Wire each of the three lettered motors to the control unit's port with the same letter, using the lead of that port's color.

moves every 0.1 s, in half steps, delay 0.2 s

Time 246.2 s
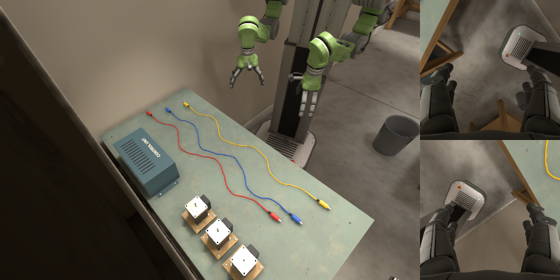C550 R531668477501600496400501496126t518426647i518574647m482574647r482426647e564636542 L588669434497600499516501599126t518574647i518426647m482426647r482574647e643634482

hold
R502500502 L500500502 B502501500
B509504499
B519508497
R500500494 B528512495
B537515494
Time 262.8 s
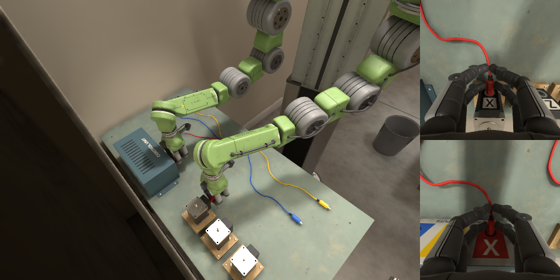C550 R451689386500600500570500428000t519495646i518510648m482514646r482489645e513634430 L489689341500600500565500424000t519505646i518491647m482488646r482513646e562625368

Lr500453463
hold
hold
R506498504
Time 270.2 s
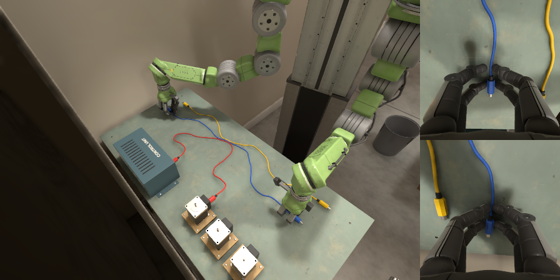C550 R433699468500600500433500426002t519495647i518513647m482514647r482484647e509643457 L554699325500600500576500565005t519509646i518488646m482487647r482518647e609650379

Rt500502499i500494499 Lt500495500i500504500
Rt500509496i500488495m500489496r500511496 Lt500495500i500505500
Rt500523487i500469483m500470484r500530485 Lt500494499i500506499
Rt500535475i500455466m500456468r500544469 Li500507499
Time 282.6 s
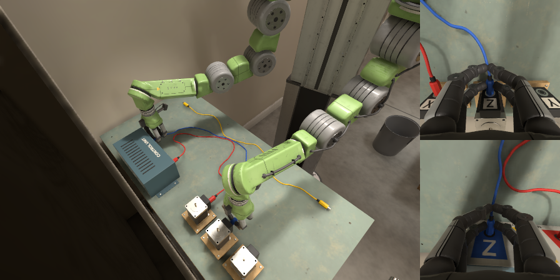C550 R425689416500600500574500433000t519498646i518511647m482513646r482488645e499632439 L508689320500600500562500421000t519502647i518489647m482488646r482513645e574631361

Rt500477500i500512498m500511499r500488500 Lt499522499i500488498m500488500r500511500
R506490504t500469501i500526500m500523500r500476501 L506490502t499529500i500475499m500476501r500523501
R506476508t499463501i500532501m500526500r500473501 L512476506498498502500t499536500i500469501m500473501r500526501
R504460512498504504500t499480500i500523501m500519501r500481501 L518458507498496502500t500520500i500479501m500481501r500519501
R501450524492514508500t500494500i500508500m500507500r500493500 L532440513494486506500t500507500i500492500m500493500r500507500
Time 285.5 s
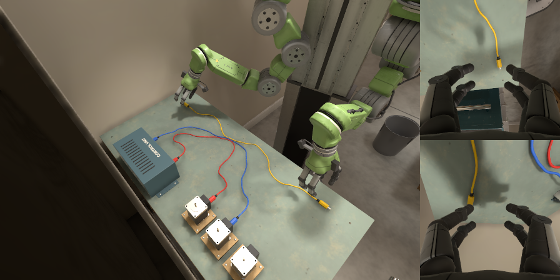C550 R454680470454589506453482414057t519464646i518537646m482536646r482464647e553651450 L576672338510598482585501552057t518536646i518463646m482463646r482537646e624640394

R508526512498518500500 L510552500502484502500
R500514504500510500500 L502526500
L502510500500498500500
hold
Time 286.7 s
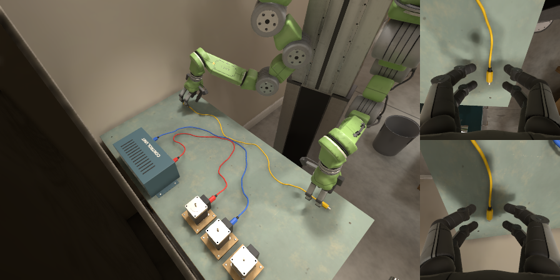C550 R458691476475597507430487430046t519470646i518532646m482531646r482469647e543649452 L581691338506600494573500568046t518530646i518469646m482469647r482532646e626651397

R490528504491502472500t500505500i500496500m500495500r500505500 L504528498506500506500t500495500i500504500m500505500r500496500
R494526502493502480500t500505500i500496500m500495500r500505500 L502520500t500495500i500504500m500505500r500496500
R498524502498500488500t500505500i500496500m500495500r500505500 L504514500t500495500i500504500m500505500r500496500
R500514502t500504500i500496500m500495500r500505500 Lt500495500i500504500m500505500r500496500
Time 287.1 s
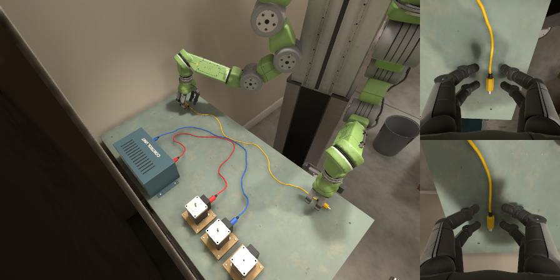C550 R456696476495600501427497432037t519475646i518528646m482526646r482474647e532647455 L582697337501600500573500568036t518525646i518473646m482474646r482528646e626653397

Rt500504500i500496500m500495500r500505500 Lt500495500i500504500m500505500r500496500
Rt500504500i500496500m500495500r500505500 Lt500496500i500504500m500505500r500496500
Rt500504500i500496500m500495500r500505500 Lt500496500i500504500m500505500r500496500
R502500500t500504500i500496500m500495500r500505500 Lt500496500i500504500m500505500r500496500
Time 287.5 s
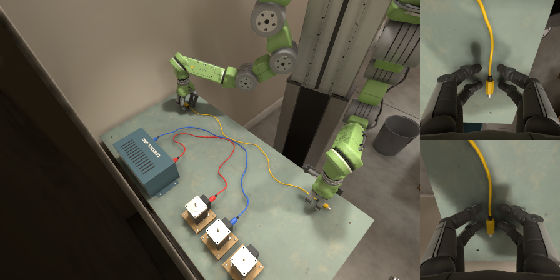C550 R455699476500600500427500432027t519481646i518523646m482520646r482480647e529647456 L582699337500600500573500568025t518519646i518478646m482479646r482524646e626654398

Rt500504500i500496500m500495500r500505500 Lt500496500i500504500m500505500r500496500
Rt500504500i500496500m500495500r500506500 Lt500496500i500504500m500505500r500496500
Rt500504500i500496500m500501500r500501499 Lt500496500i500504500m500505500r500496500
Rt500504500i500496500m500501499r500501499 Lt500496500i500504500m500505500r500496500
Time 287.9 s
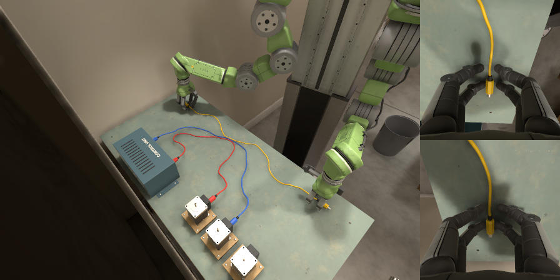C550 R455699476500600500427500432016t519486646i518518646m482515647r482485647e529647456 L582699337500600500573500568015t518513646i518483646m482485647r482519646e626654398

R502500500498500500500t500504500i500496500m500500499r500500499 Lt500496500i500504500m500501500r500501500
Rt500504500i500496500 Lt500496500i500504500m500500499r500501500
Rt500504500i500496500m500500501 Lt500495500i500504500m500500499
Rt500505500i500496500m500500501 Lt500495500i500504500
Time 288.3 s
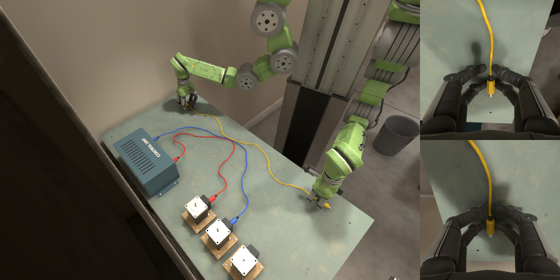C550 R456699476500600500427500432008t519490646i518514646m482516646r482485647e529647456 L582699337500600500573500568007t518509647i518487646m482488647r482517647e626654398

Rt500505500i500496500m500499500 Lt500495500i500505500
Rt500505500i500495500m500500499 Lt500494500
Rt500506499 Li500507499
Ri500493499 Lt500497499i500508499
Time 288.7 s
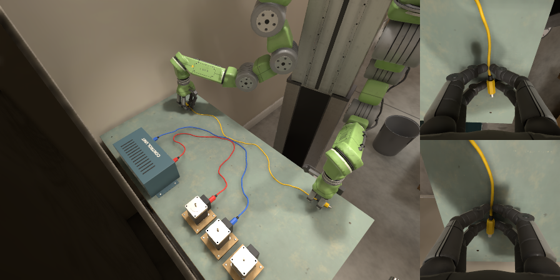C550 R456699476500600500427500432002t519494647i518512647m482516647r482485647e529647456 L582699337500600500573500568001t518505648i518489648m482487647r482518647e626654398

Rt500511495i500486494m500488496r500511496 Lt500488494i500516493m500512495r500488496
Rt500524485i500467480m500469484r500531484 L500502500t500474484i500535479m500531483r500468484
Rt500535474i500453463m500455469r500544468 Lt500463473i500548461m500544467r500455469
Rt500538471i500450458m500453465r500546464 Lt500461470i500550457m500546464r500453466
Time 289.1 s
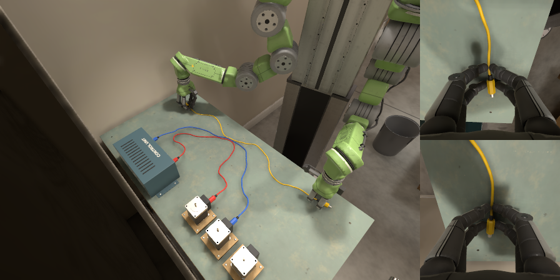C550 R456699476500600500427500432001t519495648i518512648m482516646r482486646e529647456 L582699337500600500573500568000t518505649i518489648m482488646r482517646e626654398

Rr500544465
Rt500537472r500544466 Li500548459r500455467
R500498500 L502498500500502500500
R500492500502496504500 L502490500496506502500
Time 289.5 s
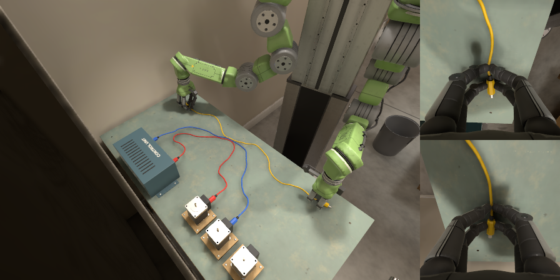C550 R456699476500600500427500432000t519496647i518511648m482514645r482489645e529647456 L582699337500600500573500568000t518504648i518491647m482490645r482514645e626654398

R500482498506490510500 L500480500490510504500
R498468492508484518500 L498468500484516508500t500463471
R494460486511480522500 L494462498480522509500
R487458480511476524500 L490460494478528509500
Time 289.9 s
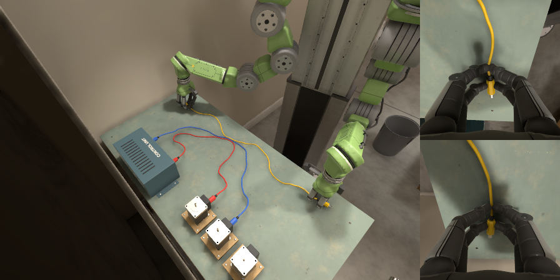C550 R455697476497600501429499429000t519496647i518512648m482514645r482489645e531647456 L582697337499600497576503565000t518503648i518491647m482490645r482514645e627654399

R479460475511474522500 L486460490480530509500
R471464467509472522500 L480462487480530507500
R465466459509470522500 L474466485480532505500
R459470453509470520500 L469470481480532505500
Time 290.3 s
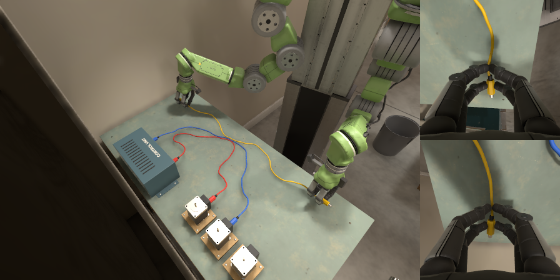C550 R452689472481598507442494419000t519496647i518512648m482514645r482489645e537647453 L579689336491598483586516549000t518503647i518491647m482490645r482514645e630654402

R453472447507470520500 L467472479482532504500
R446474441507468520500 L465476477482532502500
R444476436506468518500 L463478475482534502500
R446478431504468516500 L461480473484534502500e488498484
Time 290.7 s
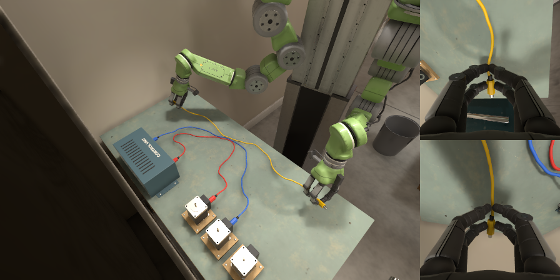C550 R441682461463593507465493407000t519496647i518512648m482514645r482489645e537649452 L572682331482594472594525522000t519503647i518491647m482490645r482514645e630654400

R452482429502466514500 L459482473486534502500
R464486431502464512500 L459486471486534500500
R478492433504464508500 L459490471488536498500
R492494432504464504500 L457494473492536498500
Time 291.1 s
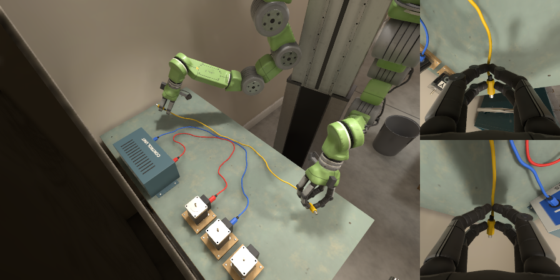C550 R431678449454589501485494401000t519496647i518512648m482514645r482489645e532649452 L564678326475591468596526499000t519503647i518491647m482490645r482514645e627654398

R506498434504464500500 L459498473494536496500
R524504439504464494500 L459504473496536492500
R536510445506464490500 L461508475498534488500
R547514449508466486500 L461514477500534486500
